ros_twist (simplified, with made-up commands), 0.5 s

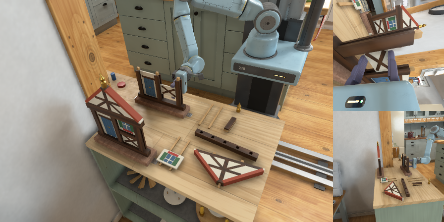R 552 -232 132, 100 0 0, 0 0 100, 49. Base. Camera 1226 211 716, -60 -44 -67, -52 85 -9

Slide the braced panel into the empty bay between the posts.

twist: {linear: {x: 0.000, y: 0.001, z: -0.032}, angular: {x: 0.00, y: 0.00, z: 0.00}}
gripper: {position: 0.039}
cmd_vel: {linear: {x: 0.000, y: 0.000}, angular: {z: 0.000}}
